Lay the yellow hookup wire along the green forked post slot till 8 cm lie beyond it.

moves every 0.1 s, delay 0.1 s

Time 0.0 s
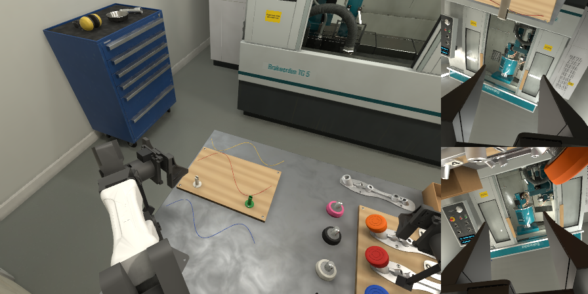C545 R622633320534522592407494536075 L470635365565525572425504567075

hold
L503496505497500501500
L509489514493500502500
L518484525485501504500
L525478536479501508500
L529479546475499512500
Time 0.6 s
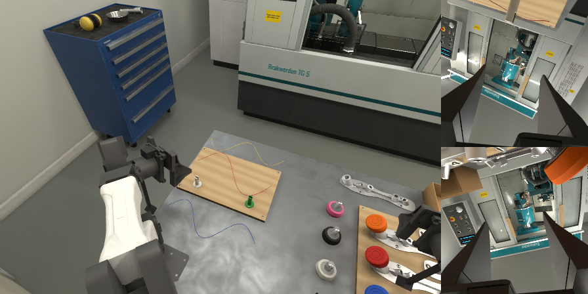C545 R622633320534522592407494536075 L474635366569530566429510570075

L532487550472498517491
L533499549470498522500
L531512544469499526490
L529520538471501529500
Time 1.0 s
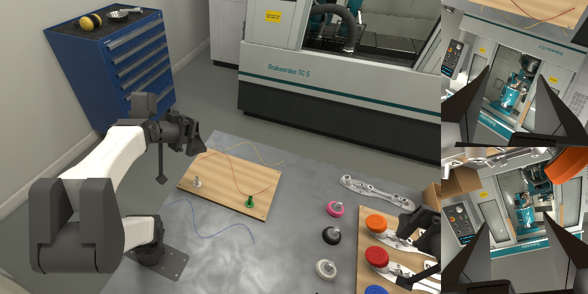C545 R622633320534522592407494536075 L487627380570550551434518573066

L527525533474504532490
L525528528476507534500
L523530526478509535491
L519533523481511536500
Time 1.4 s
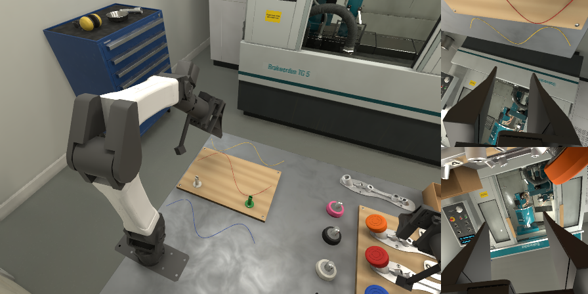C545 R622633320534522592407494536075 L499630395557575533434518573047

L514536520483513537491
L509540514485514538500
L505542509487515538500
L501542504489515534500
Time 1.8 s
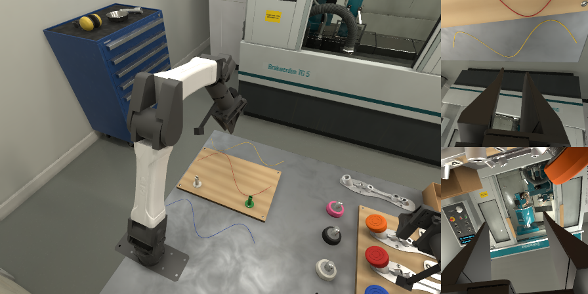C545 R622633320534522592407494536075 L510638407536592517439510579029

L498541501492513529500
L497536503495508521500
L500530509499504513500
L503522513502501506500
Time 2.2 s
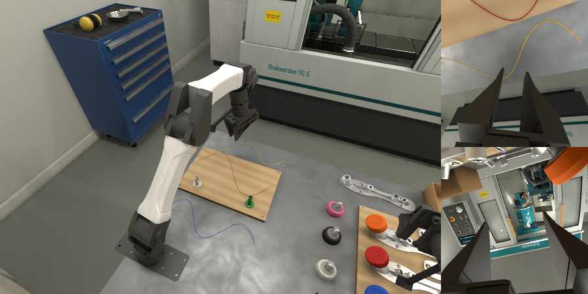C545 R622633320534522592407494536075 L514650410513599507448501585029

L504513512503500503500
hold
hold
L503506505
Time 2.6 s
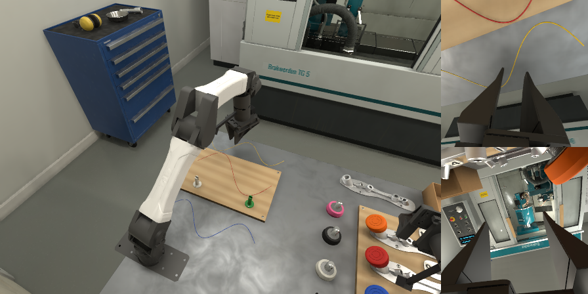C545 R622633320534522592407494536075 L514655412508599507448498585029

L503511503500502502500
L503516503500504504500
L505521505500506505500
L506525506500507506500
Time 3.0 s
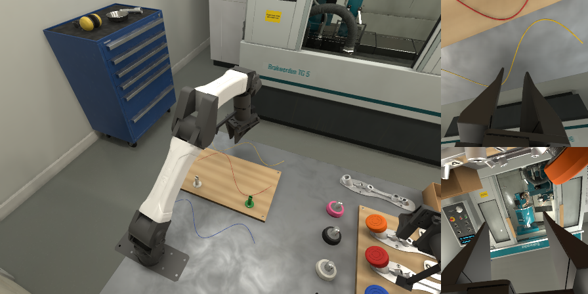C545 R622633320534522592407494536075 L514655412507599508448497586029

L506527505500507506500
L503528502499507506500
L500527500499505505500
L498525499499504504500
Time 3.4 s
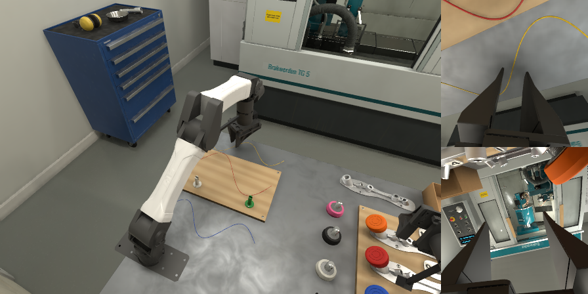C545 R622633320534522592407494536075 L515661413503600507453496588029

L498524499
hold
L498523499499502503471
hold
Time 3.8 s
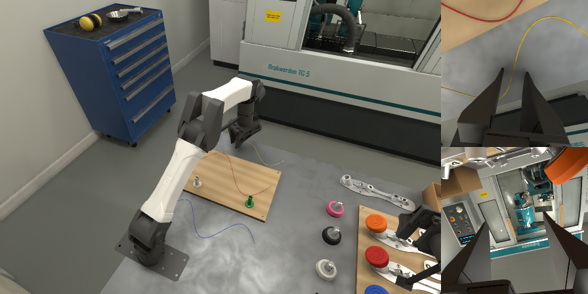C545 R622632320534522592407494536075 L515662413503600507454495589029

hold
L495523505
hold
hold
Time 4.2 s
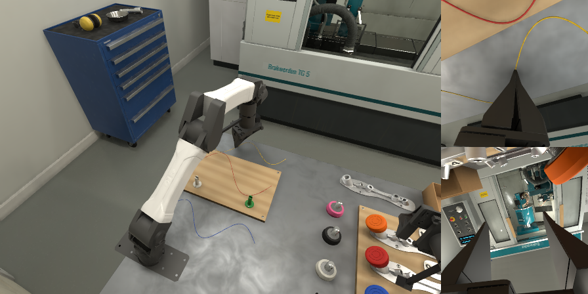C545 R622633320534522592407494536075 L516662411503600505455496589000

hold
hold
L498502502502499498500
L501482498503498494500
L504464494506498489500
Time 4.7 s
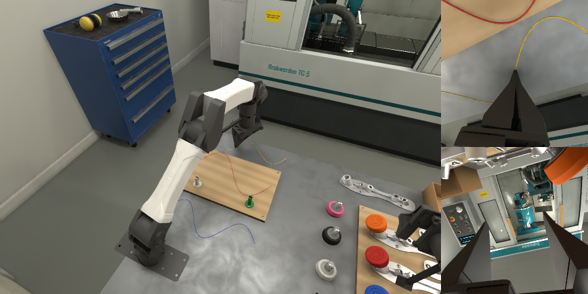C545 R622633320534522592407494536075 L516661411504600506455496589000

L505449491507498485500
L507449494508498485500
L508458501
L507475504506498491500
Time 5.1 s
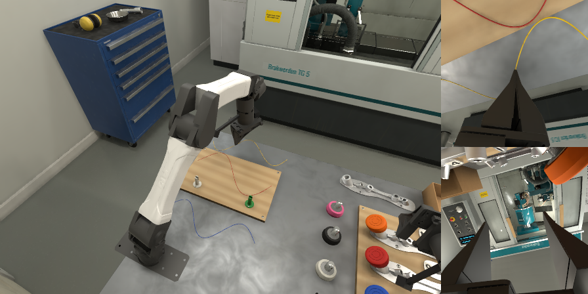C545 R622633320534522592407494536075 L516651408512599510454496589000

L503494503
hold
hold
hold
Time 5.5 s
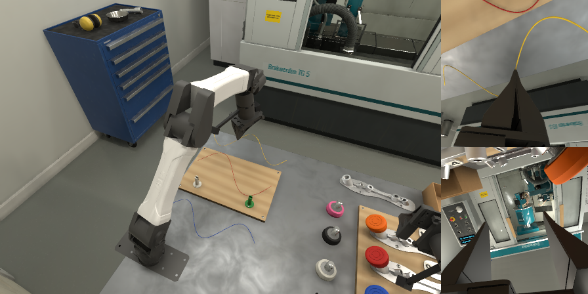C545 R622633320534522592407494536075 L517648408516598513454495589000

hold
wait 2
L502491499502502494500
L506483497505506489500
L509471495508510483500
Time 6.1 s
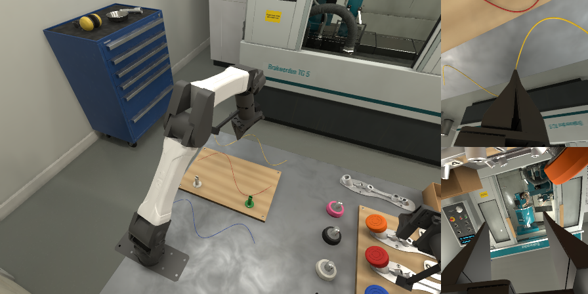C545 R622633320534522592407494536075 L518649408517598513454496589000

L514456494512515476500
L523446492514519471500
L531443485513523470500
L537447472509527475500
